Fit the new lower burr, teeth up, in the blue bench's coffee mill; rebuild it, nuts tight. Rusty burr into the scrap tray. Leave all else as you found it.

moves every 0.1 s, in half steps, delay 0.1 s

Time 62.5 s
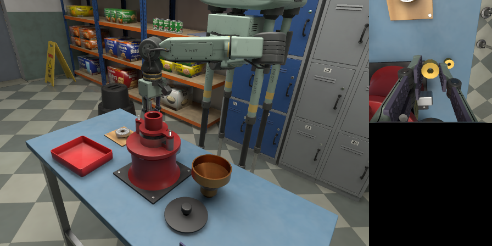C529 R475601440500600500571500570026e565533431

R509592541500538500500e495550488
R506578525500532500500
R503552510500520500500
R502530502500508500511
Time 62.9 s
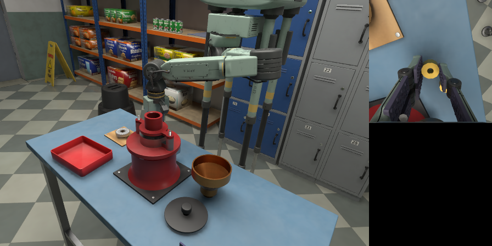C529 R477620448500600500588500548026e564543429

R500510500
hold
R500500500
hold
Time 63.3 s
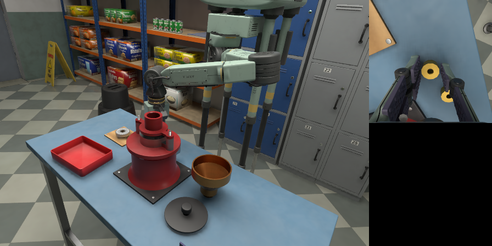C529 R477624449500600500589500545036e564545428

hold
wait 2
R500468500500500500531
R500434496500502500500
R501412484500518500500
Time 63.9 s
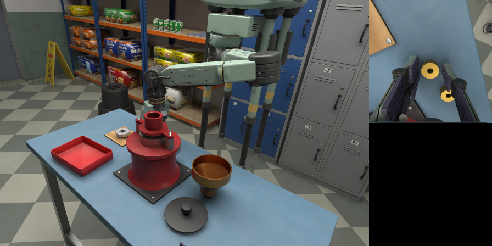C529 R477622449500600500589500545038e564544428

R502408470500534500500
R501406456500544500500
R502410448500546500500e515484507
R503414442500544500500
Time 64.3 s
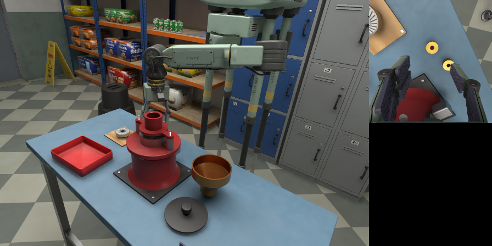C529 R478603443500600500597500526068e567536431

R503416438500544500500
R503412436500546498500
R503416438500544498500
R503418436500544500500
